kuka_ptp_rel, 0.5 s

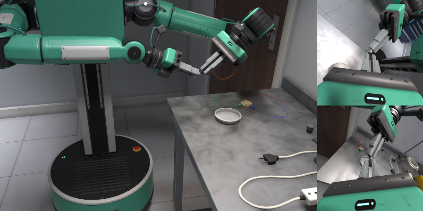R joints 90 -2 -94 88 -94 21 -35, 496 347 992, 2 91 -41, 78 25 58, 10. L joints 32 71 -13 103 123 -94 152, 491 391 996, -1 -74 -67, -83 -37 42, 7. Torso joints 544. Camera 1351 75 1369, -86 16 -49, 19 98 0

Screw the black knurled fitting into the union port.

R: PTP_REL {A1 0.02, A2 0.00, A3 -0.01, A4 0.04, A5 -0.07, A6 0.00, A7 0.09}
R: GRIP(0.4)
L: PTP_REL {A1 -0.17, A2 0.03, A3 0.14, A4 1.94, A5 -1.99, A6 1.83, A7 -0.52}
L: GRIP(0.4)
